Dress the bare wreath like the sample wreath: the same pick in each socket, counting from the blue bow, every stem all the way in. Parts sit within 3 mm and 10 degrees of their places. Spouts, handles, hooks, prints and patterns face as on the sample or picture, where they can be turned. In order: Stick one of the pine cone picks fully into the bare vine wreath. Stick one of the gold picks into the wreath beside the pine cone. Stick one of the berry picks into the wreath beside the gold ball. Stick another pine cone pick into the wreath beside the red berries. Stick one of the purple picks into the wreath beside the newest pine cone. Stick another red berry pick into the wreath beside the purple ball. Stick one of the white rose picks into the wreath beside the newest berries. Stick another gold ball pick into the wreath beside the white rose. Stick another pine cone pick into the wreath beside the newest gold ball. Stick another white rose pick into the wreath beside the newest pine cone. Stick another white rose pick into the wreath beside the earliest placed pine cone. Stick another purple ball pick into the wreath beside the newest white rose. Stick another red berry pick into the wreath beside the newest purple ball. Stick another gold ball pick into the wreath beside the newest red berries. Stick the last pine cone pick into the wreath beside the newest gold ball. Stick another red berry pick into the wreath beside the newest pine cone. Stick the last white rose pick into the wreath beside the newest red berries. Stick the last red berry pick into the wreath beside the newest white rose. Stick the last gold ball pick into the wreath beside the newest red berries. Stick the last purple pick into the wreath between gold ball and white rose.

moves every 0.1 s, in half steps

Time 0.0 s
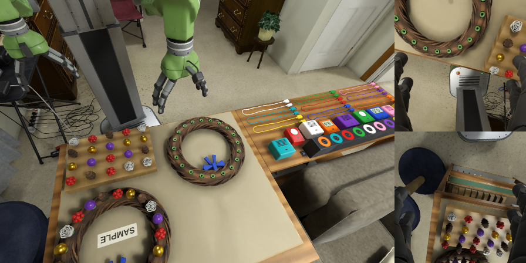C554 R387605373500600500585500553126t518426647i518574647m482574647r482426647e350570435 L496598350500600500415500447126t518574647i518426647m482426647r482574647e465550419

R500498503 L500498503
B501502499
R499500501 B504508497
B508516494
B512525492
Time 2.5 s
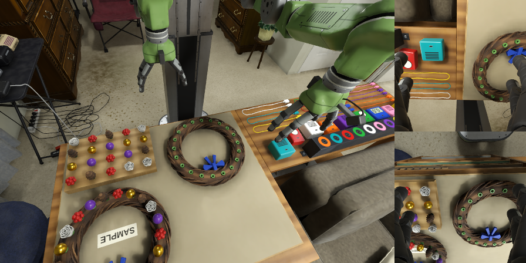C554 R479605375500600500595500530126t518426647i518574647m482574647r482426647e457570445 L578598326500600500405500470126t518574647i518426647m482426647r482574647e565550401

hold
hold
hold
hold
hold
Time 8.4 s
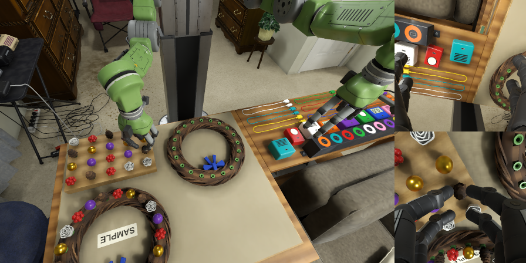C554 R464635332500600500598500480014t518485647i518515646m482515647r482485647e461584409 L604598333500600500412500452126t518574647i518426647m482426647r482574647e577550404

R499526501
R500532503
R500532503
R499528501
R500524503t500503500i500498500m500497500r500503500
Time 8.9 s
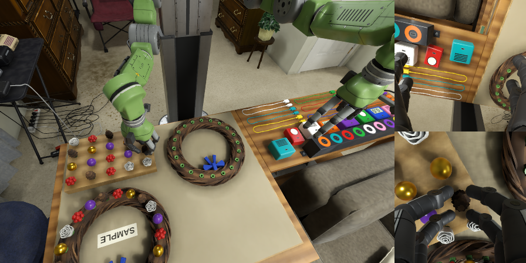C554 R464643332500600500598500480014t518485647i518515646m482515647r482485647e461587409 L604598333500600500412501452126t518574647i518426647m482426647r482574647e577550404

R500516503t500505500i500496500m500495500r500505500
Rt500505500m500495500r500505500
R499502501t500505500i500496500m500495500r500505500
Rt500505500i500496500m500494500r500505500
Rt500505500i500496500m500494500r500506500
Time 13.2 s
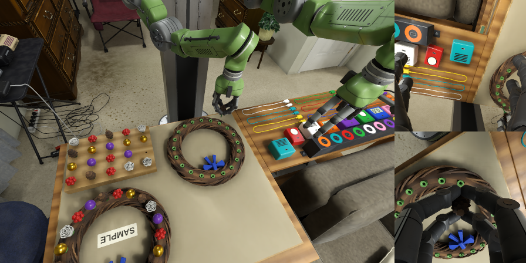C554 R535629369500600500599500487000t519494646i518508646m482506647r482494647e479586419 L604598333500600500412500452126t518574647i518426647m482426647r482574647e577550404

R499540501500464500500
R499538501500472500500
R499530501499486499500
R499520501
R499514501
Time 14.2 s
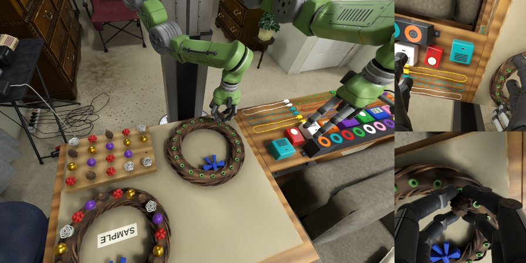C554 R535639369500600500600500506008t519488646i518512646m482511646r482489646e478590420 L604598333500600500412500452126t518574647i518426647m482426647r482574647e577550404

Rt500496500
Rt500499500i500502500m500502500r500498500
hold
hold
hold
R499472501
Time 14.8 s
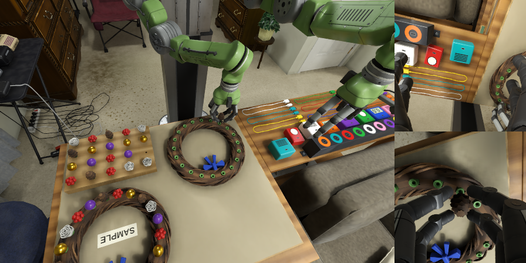C554 R535639369500600500600500506016t518484646i518516646m482516646r482484647e478590420 L604598333500600500412500452126t518574647i518426647m482426647r482574647e577550404

R499446499t500502500i500498500m500497500r500503500
R500450492t500505500i500496500m500495500r500505500
R500470486i500495500
R501486484t500505500i500495500m500495500r500505500
R501496484t500505500i500495500m500495500r500505500
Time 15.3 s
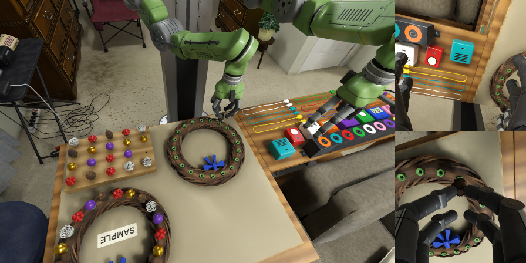C554 R535630366500600500600500506006t518489646i518512646m482511647r482489647e480586417 L604598333500600500412500452126t518574647i518426647m482426647r482574647e577550404

R499504490i500495500m500495500r500505500
R497508497t500505500i500495500m500495500r500505500
R497508503500500500500i500495500m500496500r500504500
R497512503t500503499i500496498m500496498r500505498
R499516501t500507497i500490495m500490495r500511495
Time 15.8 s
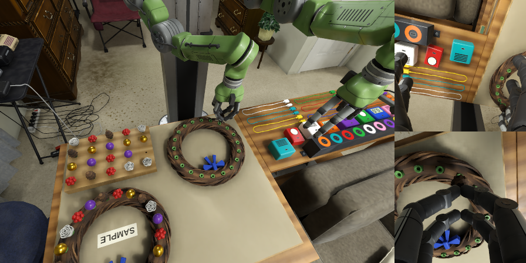C554 R535632365500600500600500506000t518494647i518507647m482507647r482493647e480586417 L604598333500600500412500452126t518574647i518426647m482426647r482574647e577550404

R497520500t500506497i500492496m500491496r500509496
R497520500i500490496m500490496r500510496
R496516501r500509496
hold
R497506503
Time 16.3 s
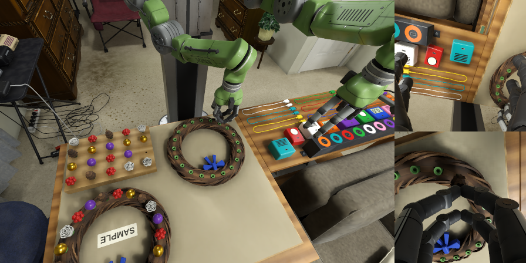C554 R535635364500600500600500506000t518495646i518507646m482506647r482494647e480588417 L604598333500600500412500452126t518574647i518426647m482426647r482574647e577550404

R497504503
hold
hold
R497508503
R497514503
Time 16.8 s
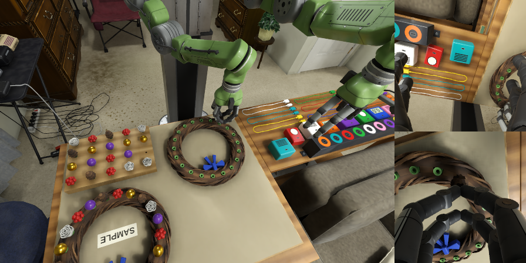C554 R535636365500600500600500506000t518495646i518507646m482506647r482494647e480588417 L604598333500600500412500452126t518574647i518426647m482426647r482574647e577550404

R497516503
R497514500
hold
Rt500506498
hold
hold
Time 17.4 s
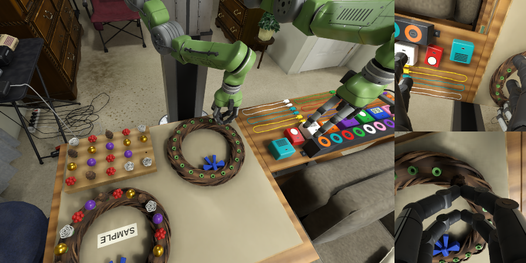C554 R535637364500600500600500506000t518494646i518507646m482506647r482494647e480588417 L604598333500600500412500452126t518574647i518426647m482426647r482574647e577550404

R496496504
R490482501i500491497m500491496
R463476492500502500500t500502498i500495497m500495497r500505497
R429476483500506500500t500495499i500503499m500503499r500496499
R407486480500506500500t500490500i500508500m500509500r500491500
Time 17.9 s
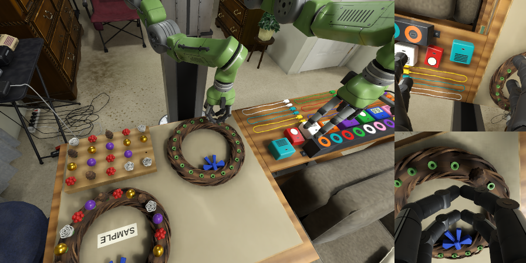C554 R525632362500600500600500504000t518492646i518507646m482507646r482493646e477587418 L604598333500600500412500452126t518574647i518426647m482426647r482574647e577550404

R397494476500506500500i500509501
R394500473499506501500m500507501r500493501
R392500472499508501500
R394500470499508501500
R395500472500506503500
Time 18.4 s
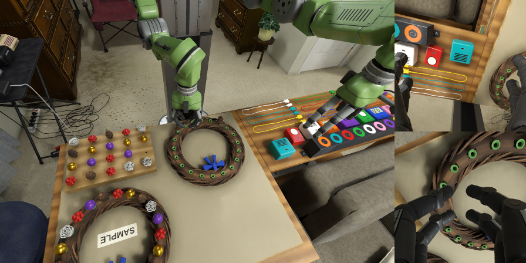C554 R498632354501600500600499498014t518485647i518515647m482515647r482485647e467588422 L604598333500600500412500452126t518574647i518426647m482426647r482574647e577550404

R394500473500506503500
R392500475500506500500
R394498473499508501500
R395502472500508503500
R401512475500506503500
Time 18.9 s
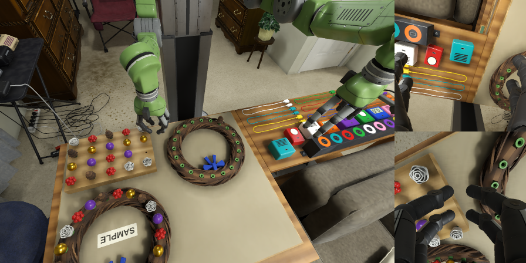C554 R470633347501600500600499492014t518485647i518515647m482515647r482485647e462587422 L604598333500600500412500452126t518574647i518426647m482426647r482574647e577550404

R412522477499506501500
R443532486499506501500
R477536494500506503500
R496524501
R500508503499502501500
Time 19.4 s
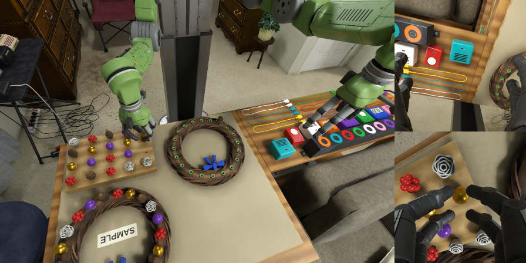C554 R460640344500600500599500487014t518485647i518515647m482515647r482485647e460590420 L604598333500600500412501452126t518574647i518426647m482426647r482574647e577550404

hold
Re500484497
hold
R500498500
R500502500
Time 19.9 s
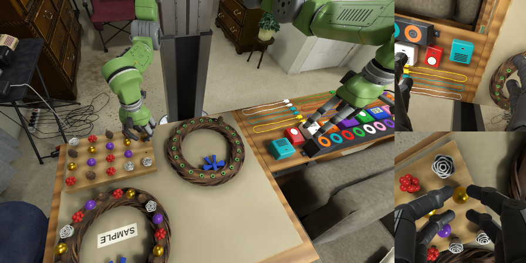C554 R460640344500600500599500487014t518485647i518515647m482515647r482485647e460589420 L604598333500600500412501452126t518574647i518426647m482426647r482574647e577550404

R499514501
R500524503
R500528503
R500524500t500503500i500497500m500497500r500503500
R499516501t500505500i500495500m500495500r500505500
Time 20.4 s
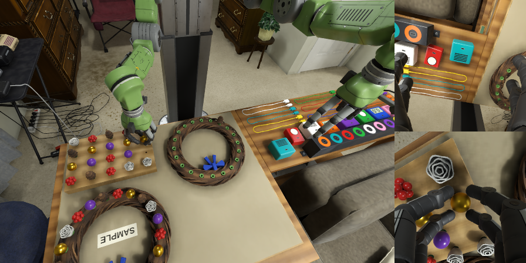C554 R460646344500600500599500487012t518486647i518515647m482514647r482486647e460591421 L604598333500600500412500452126t518574647i518426647m482426647r482574647e577550404

R500508503t500505500i500494500m500495500r500505500
Rt500505500i500494500m500495500r500506500
Rt500505500i500494500m500495500r500506500
Rt500505500i500494500m500495500r500506500
Rt500501499i500498499m500498499r500502499
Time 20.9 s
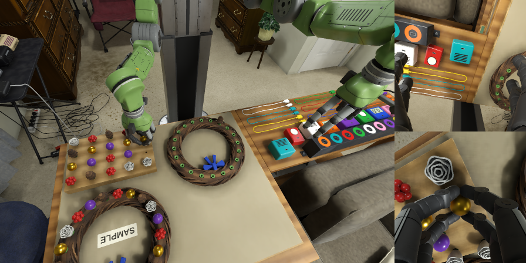C554 R460647344500600500599500487000t518493647i518507648m482508647r482493647e460591421 L604598333500600500412500452126t518574647i518426647m482426647r482574647e577550404

Rt500503498i500495497m500495497r500505497
R499496501i500495497
R499484501t500504499i500494498m500494498r500506498
R500468503
R500446503
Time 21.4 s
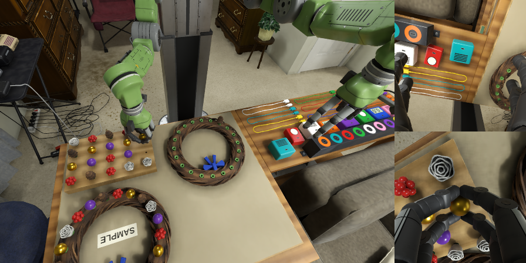C554 R460642344500600500599500487000t518493646i518506647m482507646r482494647e460590421 L604598333500600500412501452126t518574647i518426647m482426647r482574647e577550404

R503430503
R511418506
R525418514
R554440525
R581468535
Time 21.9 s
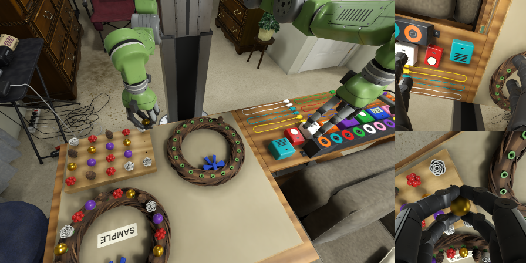C554 R468624347500600499599500487000t518493646i518506647m482507646r482494647e461584421 L604598333500600500412501452126t518574647i518426647m482426647r482574647e577550404

R593490542e513490521 Le500502497
R596496542
R595500544
R593500542
R595500541
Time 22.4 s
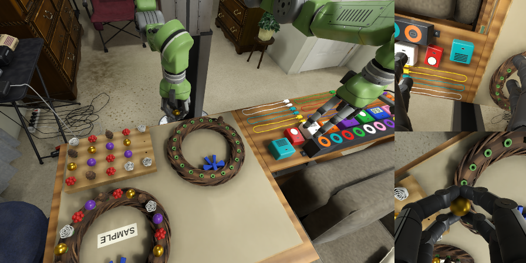C554 R493624358499600500599501487000t518493646i518506647m482507646r482494647e464583426 L604598333500600500412501452126t518574647i518426647m482426647r482574647e577551404

R595500541
R593500542
R593500542
R592500541
R585504537
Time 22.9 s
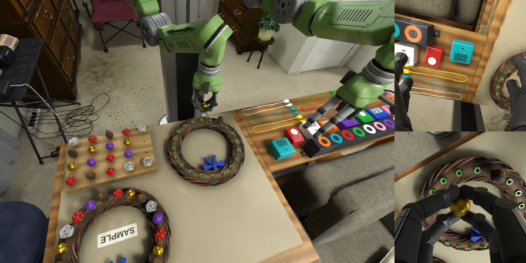C554 R518624369499600500599501487000t518493646i518506647m482507646r482494647e469585425 L604598333500600500412501452126t518574647i518426647m482426647r482574647e577551404

R562512528
R537518517
R514512508
hold
hold
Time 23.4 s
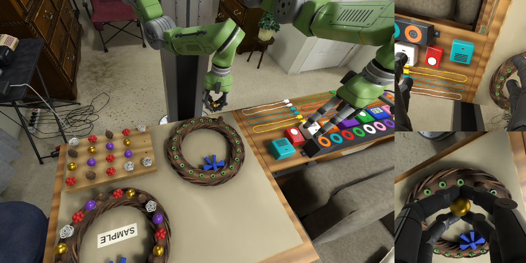C554 R525627372500600500599500487000t518493646i518506647m482507646r482494647e473587423 L604598333500600500412500452126t518574647i518426647m482426647r482574647e577551404

R499500501
hold
R499502501
R499516501m500495498
R499534501i500496498m500496498r500504498
R499546501
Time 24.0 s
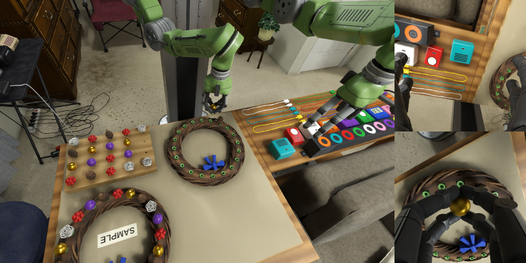C554 R525630372500600500599500487000t518493646i518506647m482507646r482494647e473589424 L604598333500600500412500452126t518574647i518426647m482426647r482574647e577551404

R499548501t500502499
R499538501m500496499
R499526501
R499514501
R499506501r500503499
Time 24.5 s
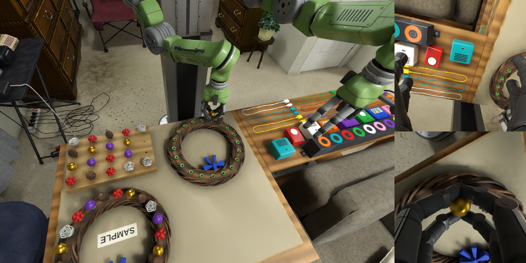C554 R525640372500600500599500487000t519493646i518506646m482507647r482494646e472593425 L604598333500600500412500452126t518574647i518426647m482426647r482574647e577551404

Rt500500499i500500499m500499499r500500499
Rt500495500i500505500m500505500r500495500
Rt500492500i500509500m500508500r500492500
Rm500508500r500492500
hold
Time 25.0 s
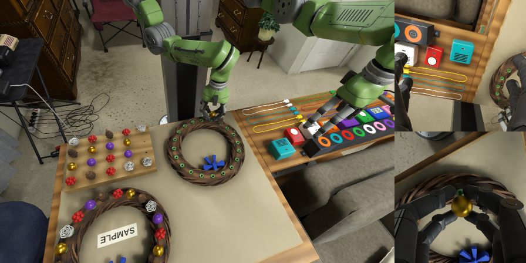C554 R525640372500600500599500487010t519486646i518513646m482513647r482487646e471593425 L604598333500600500412500452126t518574647i518426647m482426647r482574647e577551404

hold
hold
hold
hold
R499480501
R499464499t500502500i500498500m500498500r500502500
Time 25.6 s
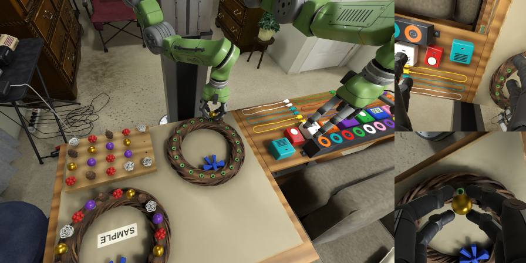C554 R525637372500600500599500487014t519485646i518515646m482515646r482485646e472593425 L604598333500600500412500452126t518574647i518426647m482426647r482574647e577551404

R499458487t500504500i500496500m500495500r500504500
R499466476t500504500i500496500
R497482477t500504500i500495500m500495500r500504500
R499496487t500504500i500495500m500495500r500504500
R499508496t500504500i500495500m500495500r500504500
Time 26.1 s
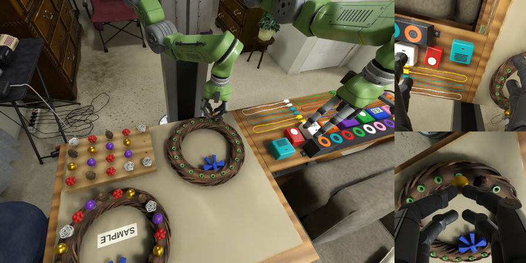C554 R525632367500600500599500487002t519491646i518509647m482509647r482490646e474590421 L604598333500600500412500452126t518574647i518426647m482426647r482574647e577551404

R499514501t500504500i500495500m500495500r500504500
R496520504t500504500i500496500m500496500r500504500
R494524506r500505500
R496526504t500504499i500494498m500494498r500505498
R497526503t500508496i500488495m500488495r500511495
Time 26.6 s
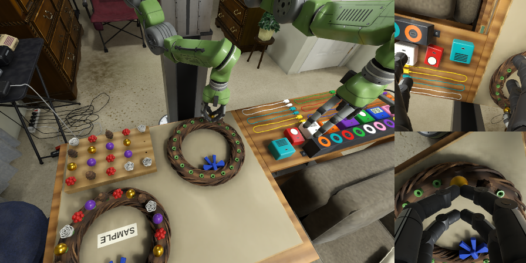C554 R525638368500600500599500487000t519493647i518507647m482506647r482493647e473592422 L604598333500600500412500452126t518574647i518426647m482426647r482574647e577551404

R496524501t500511495i500484493m500484492r500514493
R496518501t500510495
R497512503
R496512504500500500500
hold
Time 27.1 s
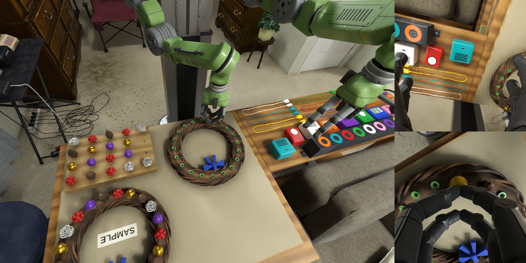C554 R525639367501600500599500487000t519495646i518506647m482504647r482493647e473593422 L604598333500600500412500452126t518574647i518426647m482426647r482574647e577551404

hold
R497496503
R492480503i500486493m500486493
R469464497500496500500t500504498i500492496m500493496r500508496
R442460493500494500500t500495500i500504499m500504499r500497499
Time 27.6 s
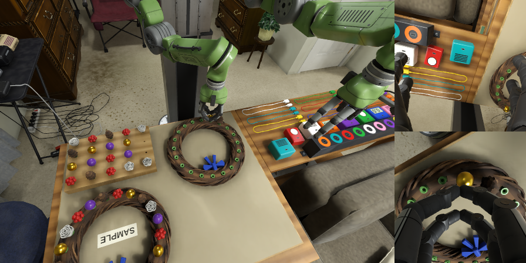C554 R521635367500600501599500489000t519494646i518506647m482505647r482493646e472592423 L604598333500600500412500452126t518574647i518426647m482426647r482574647e577551404

R417474487500494500500t500488500i500512500m500512500r500490500
R402490485499494501500i500512500m500512500r500489500
R397498482499494501500r500491501
R395500480499494501500
R397500479500494500500
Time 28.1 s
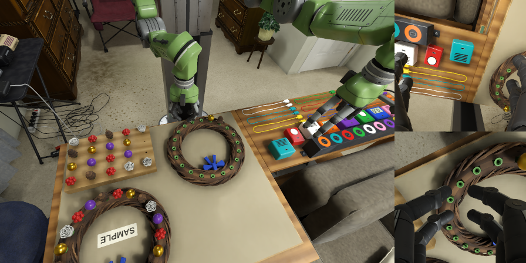C554 R495632362501600500600499494019t519482646i518517646m482517646r482483647e464590429 L604598333500600500412500452126t518574647i518426647m482426647r482574647e577551404

R398500480500494503500m500501500
R397500482500494503500
R394502482500494503500
R395500480499494501500
R397500482499494501500
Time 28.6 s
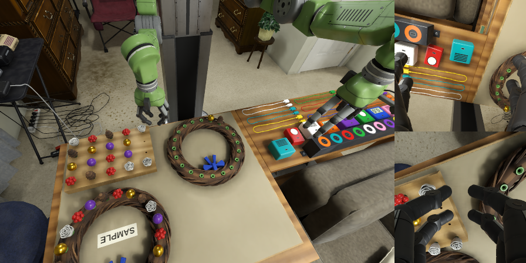C554 R469632356501600500600499500019t519482646i518518646m482518646r482482647e461589431 L604598333500600500412500452126t518574647i518426647m482426647r482574647e577551404

R395500480500494503500
R395502480500494503500
R401510483500492503500e490492476
R414518485499492501500e489496477
R445530490499494501500
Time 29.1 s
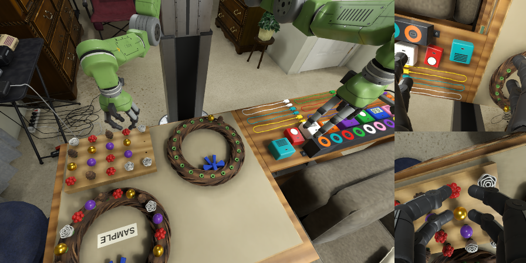C554 R444635352501600500600499506019t519482646i518518646m482518646r482482647e459587426 L604598333500600500412500452126t518574647i518426647m482426647r482574647e577550404

R473534496499496501500
R492522500500496503500
hold
hold
hold
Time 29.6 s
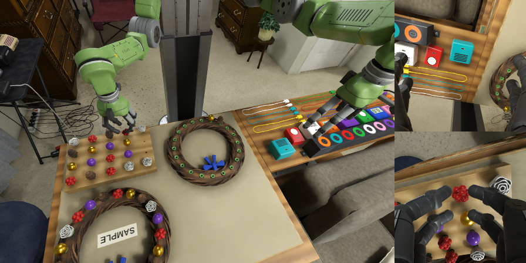C554 R442639351500600500600500508019t519482646i518518646m482518646r482482647e458589426 L604598333500600500412500452126t518574647i518426647m482426647r482574647e577550404

hold
R500514503
R500528503
R500530503
R500524500t500502500i500498500m500497500r500503500
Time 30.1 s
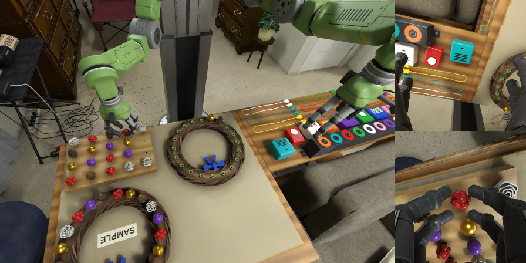C554 R442645351500600500600500508019t519482646i518518646m482518646r482482647e458590426 L604598333500600500412501452126t518574647i518426647m482426647r482574647e577550404

R500516500t500504500i500496500m500495500r500505500
R500508503t500504500i500496500r500505500
Rt500504500i500496500m500495500r500505500
R500500503t500504500i500496500m500495500r500505500
Rt500504500i500496500m500495500r500505500
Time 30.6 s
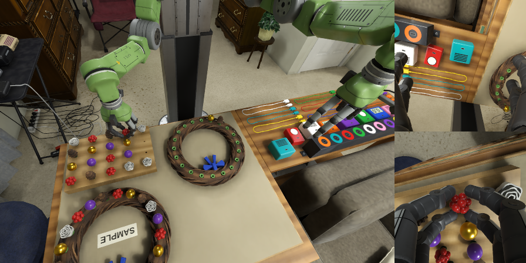C554 R442646351500600500600500508009t519488647i518513647m482512647r482488647e458591426 L604598333500600500412501452126t518574647i518426647m482426647r482574647e577550404

Rt500505500i500495500m500495500r500501500
Rt500505500i500501500m500494500
Rt500506499m500493499
Rt500507499
R500498503t499504498i500493498m500493497r500507498
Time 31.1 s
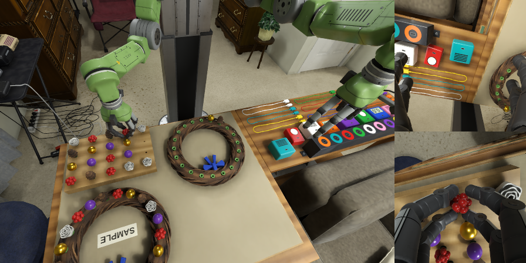C554 R442646351500600500600500508006t519492647i518514647m482509648r482488647e458591426 L604598333500600500412500452126t518574647i518426647m482426647r482574647e577550404

R500484503t499505498i500490497m500491496r500509497
R499466501t499504497i500490497
R500446500t499506497i500491497m500490496r500509497
R503430503
R517418506
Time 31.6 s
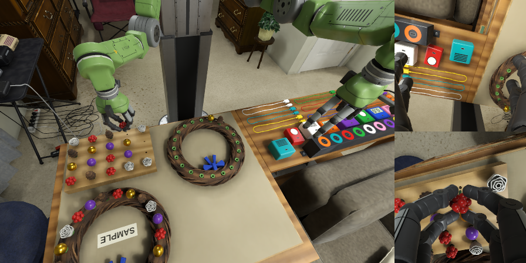C554 R443634351500600500600500508004t519491647i518511647m482509648r482491647e458588426 L604598333500600500412501452126t518574647i518426647m482426647r482574647e577550404

R538418507
R568444511
R595474515
R606492518
R609498518
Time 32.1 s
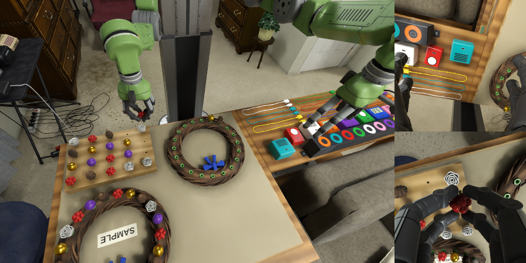C554 R464624355499600500600501508004t519491647i518511647m482509648r482491647e460584428 L604598333500600500412501452126t518574647i518426647m482426647r482574647e577550404

R609500521
R605500522
R605500528500500497500
R603500535
R603500541
